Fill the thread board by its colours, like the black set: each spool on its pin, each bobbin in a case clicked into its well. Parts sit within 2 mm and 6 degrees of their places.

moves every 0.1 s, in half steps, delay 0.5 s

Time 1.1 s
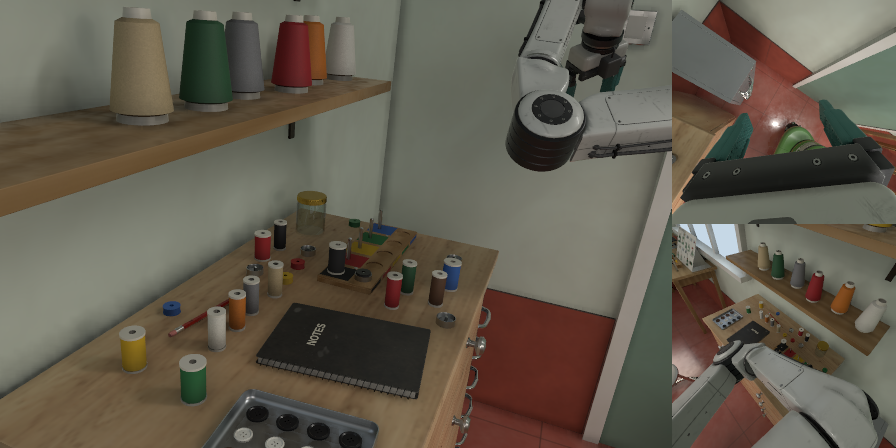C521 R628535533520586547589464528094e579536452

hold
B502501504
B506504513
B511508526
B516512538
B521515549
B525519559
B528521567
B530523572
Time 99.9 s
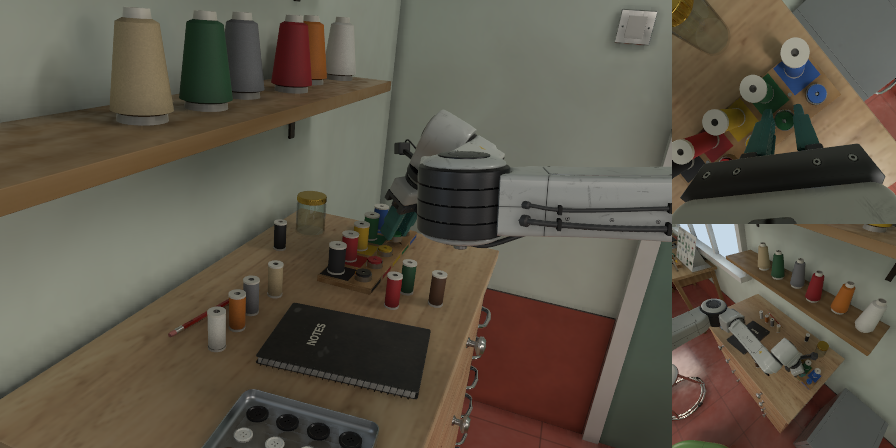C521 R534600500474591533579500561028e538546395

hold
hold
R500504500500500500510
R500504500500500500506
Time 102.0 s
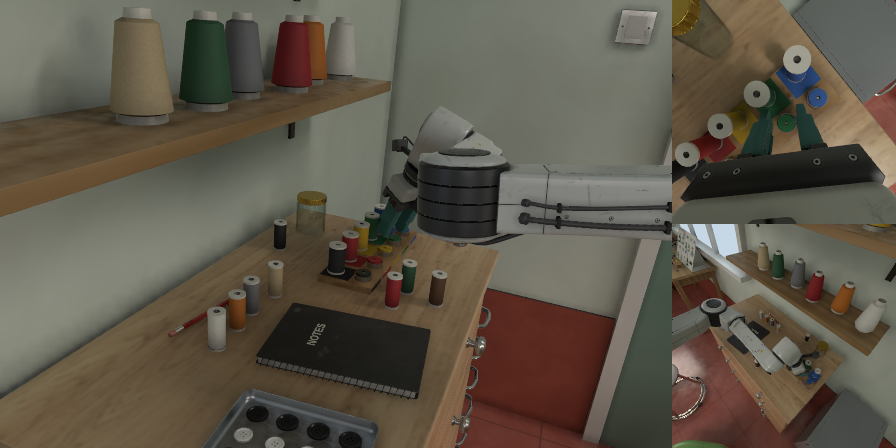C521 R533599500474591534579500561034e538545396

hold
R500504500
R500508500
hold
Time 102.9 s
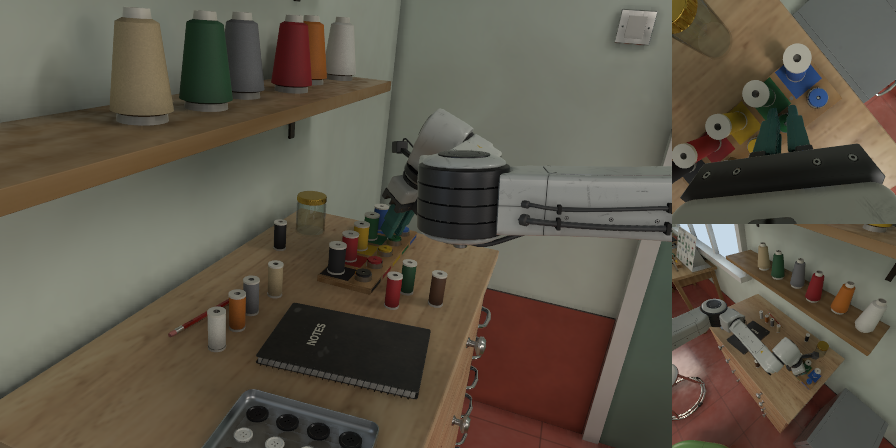C521 R533600500474591534579500561014e538546396

R501548498
R501544498
R501526498
R501506498
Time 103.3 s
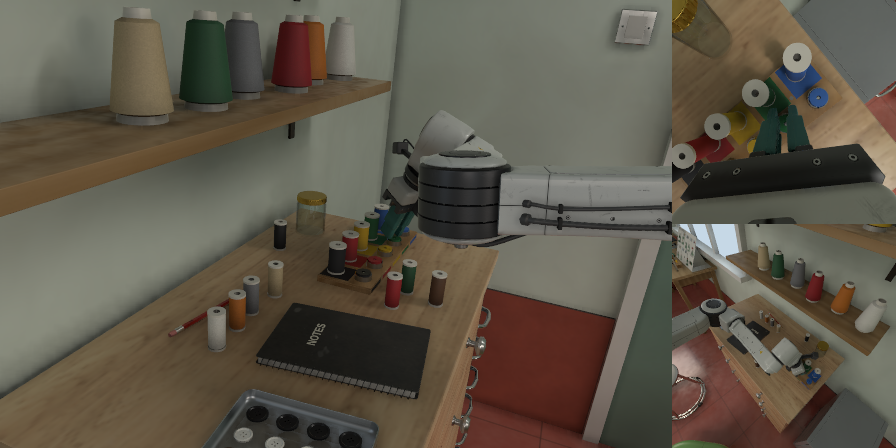C521 R533600500473590534579500561014e538546395

R501502498
hold
hold
R507474492498500499540
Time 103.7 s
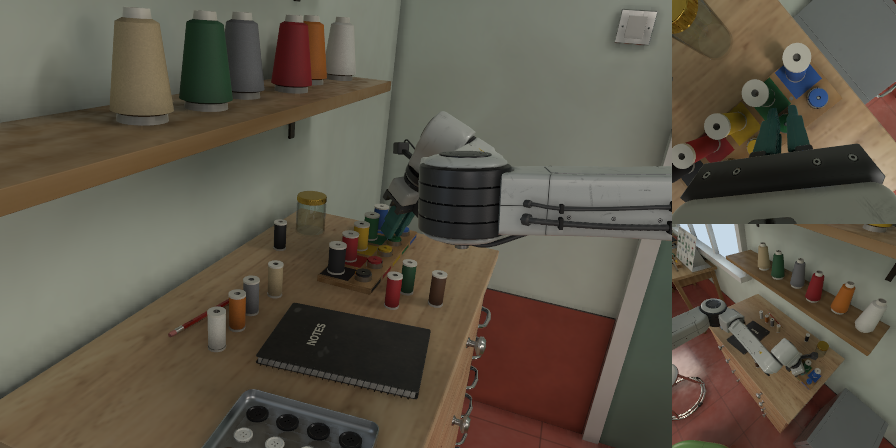C521 R533600500473590535579500561014e538546395

R516446483500500500540
R522422472500500500540
R527420465500500500540
R526426467500500500540
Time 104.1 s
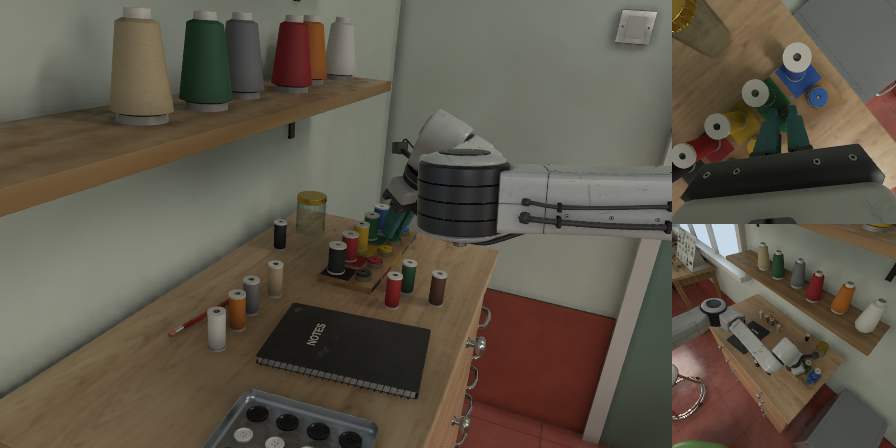C521 R533600500474590534579500561014e538545395

R521444474500500500535
R512468486
hold
hold
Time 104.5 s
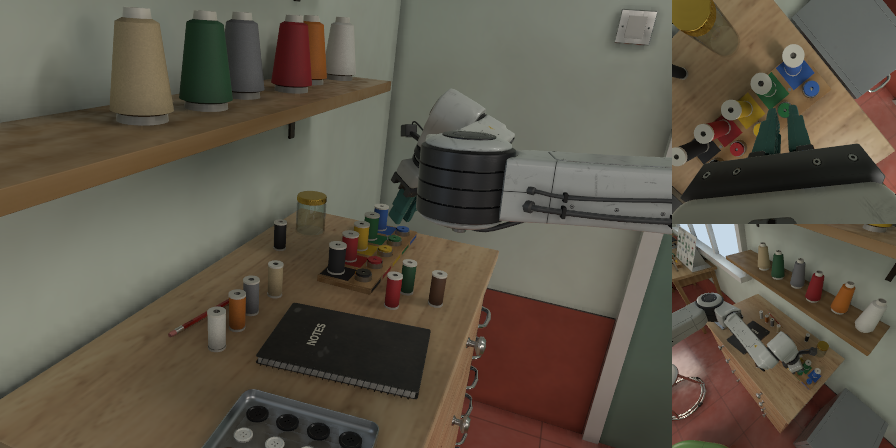C521 R536589496474591533579500561020e538540393

hold
R500500500
hold
hold
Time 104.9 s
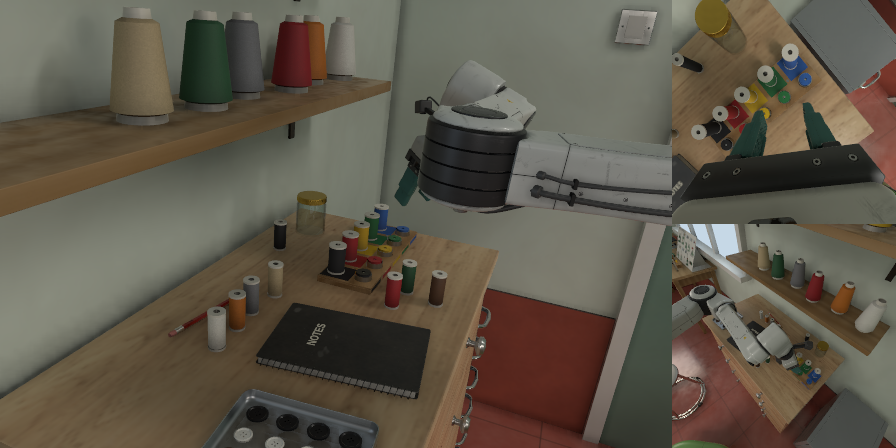C521 R540579492474590534579500561056e537533388

hold
hold
hold
hold
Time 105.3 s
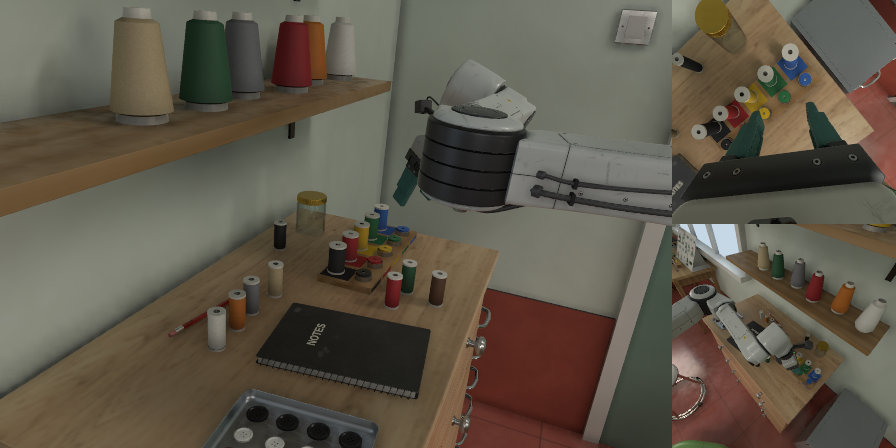C521 R540579492474591534579500561060e537533388

hold
hold
hold
hold
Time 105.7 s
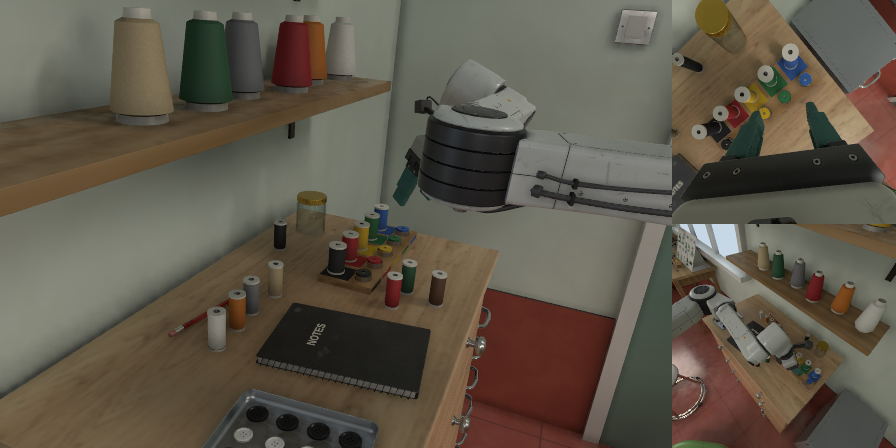C521 R540579492474591534579500561060e537533388

done
